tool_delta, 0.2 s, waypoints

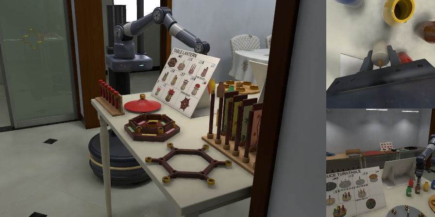R 217 436 1635, 0 100 0, 90 0 -43, 37. Base. Camera 483, 0 33 94, 100 -1 0

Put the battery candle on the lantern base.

R500499453499499499491 B500500500
